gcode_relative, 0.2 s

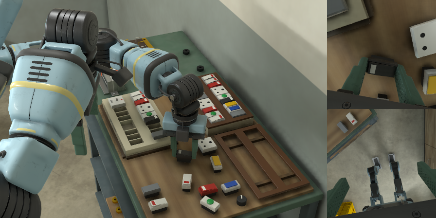R 428 -62 359, 0 0 -100, 0 -100 0, 110. L 609 217 47, 0 0 -100, 99 -11 0, 44. Base. Camera 628 -751 934, -6 79 -60, 100 6 -2

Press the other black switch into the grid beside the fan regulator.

T2 G91 G1 X-3.2 Y4.2 Z24.4 A0.0 B-0.1 C-3.2 S34.1
